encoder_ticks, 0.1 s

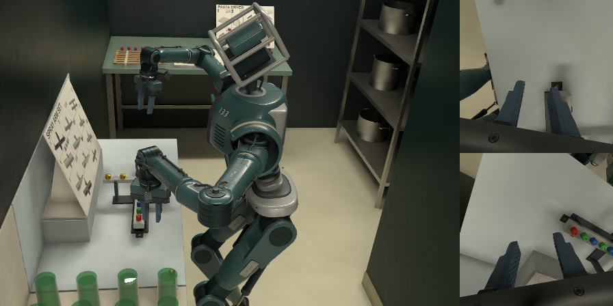R joints 105 75 -87 121 102 -93 4, 382 -301 216, 12 11 -99, -68 73 0, 44. L joints 94 67 -95 128 90 -88 -45, 350 253 114, -1 0 -100, 96 -29 0, 31. Torso joints 371. Base. Camera 311 1460 1043, -13 -86 -50, -99 12 6
3239,2905,1055,3423,3203,986,2093,44,3115,2812,964,3508,3077,1049,1531,31,371,0,0,2048

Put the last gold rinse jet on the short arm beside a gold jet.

3240,2905,1055,3423,3203,985,2094,44,3092,2914,959,3530,3053,1055,1668,31,371,0,0,2048
